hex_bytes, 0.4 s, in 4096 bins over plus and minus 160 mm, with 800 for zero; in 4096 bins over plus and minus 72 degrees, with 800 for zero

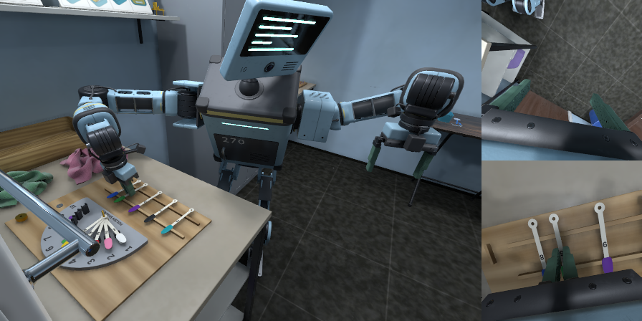R -337 521 651, 11 98 17, 84 0 -54, 7. L 431 317 547, 0 100 0, 98 0 -17, 110. Base. Camera 548, 3 50 87, 100 -7 0

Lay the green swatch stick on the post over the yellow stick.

8308036E1800800800FFF800800800800800800000800800800
